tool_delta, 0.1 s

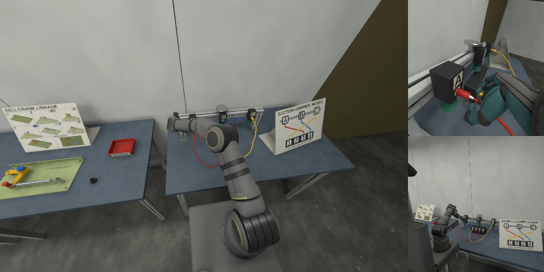R -61 621 613, -8 84 53, 99 0 15, 13, tips 14 21 92, 15 57 92, 6 36 60. Base. Head -9 49. Camera 783, 0 75 66, 100 0 0

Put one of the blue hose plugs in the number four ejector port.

R500500500500500500502t500499499i500501500m500500503
